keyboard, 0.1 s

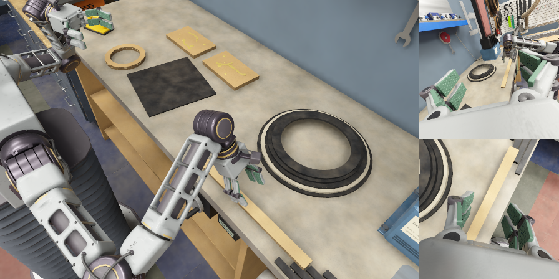R 102 734 451, 41 89 -20, -64 12 -76, 70. L -330 477 831, 88 7 -46, -46 -1 -89, 112. Camera 861, 0 76 65, 100 0 0

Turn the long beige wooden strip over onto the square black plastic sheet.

R> d2 f7 s1 e2 j2
